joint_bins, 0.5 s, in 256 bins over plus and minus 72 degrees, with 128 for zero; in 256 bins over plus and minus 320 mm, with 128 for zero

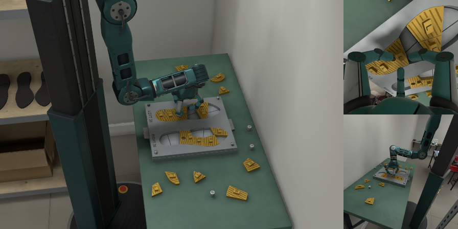R joints -38 -4 100 39 -107 80, 233 206 49, -1 -1 -100, 84 -55 0, 38, tips 0 -27 136, 24 14 136, -24 14 136. Torso joints 844. Base. Camera 629 -1075 1339, -24 67 -70, 94 33 0

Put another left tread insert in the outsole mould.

173 117 144 129 129 134 66 128 128 128 128 128 128 128 128 128 128 128 128 128
